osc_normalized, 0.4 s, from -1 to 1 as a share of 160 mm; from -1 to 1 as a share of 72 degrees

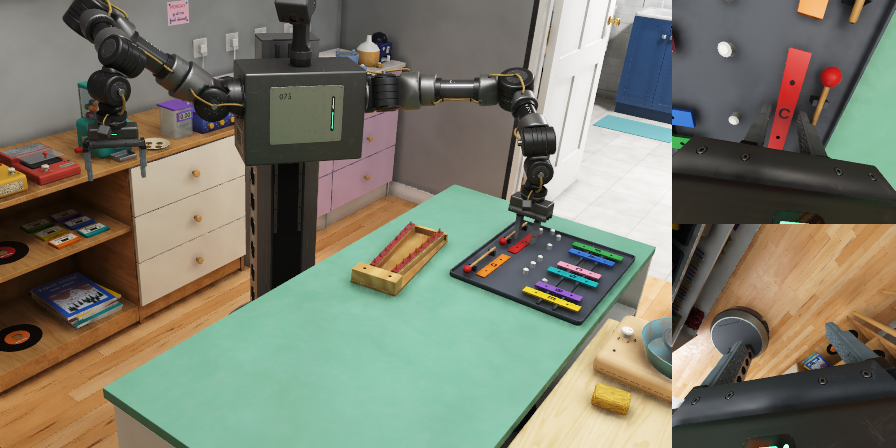R 350 -527 1027, 0 0 -100, 0 -100 0, 110. L 481 552 804, 0 0 -100, -84 -55 0, 36. Base. Camera 1994 -528 1688, -85 29 -44, 30 95 5

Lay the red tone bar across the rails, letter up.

[0.000, 0.000, 0.000, 0.000, 0.000, 0.000, -1.00, 0.002, 0.000, -0.028, 0.000, 0.000, 0.000, 0.34, 0.000, 0.000, 0.000]
